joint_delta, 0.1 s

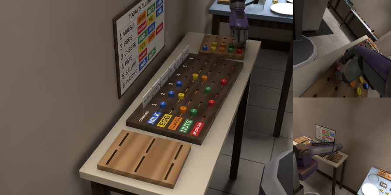R joints 14 77 38 30 -99 -127, 485 -20 48, 0 0 -100, -37 93 0, 30, tips 15 25 122, 24 69 123, 7 71 123, -8 31 79, -18 32 70. Torso joints 687. Base. Camera 277 1533 742, 32 -78 -54, -93 -37 -2

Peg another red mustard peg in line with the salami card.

R498490503494510493491t500504500i500493499m500496500r500500499l500500500
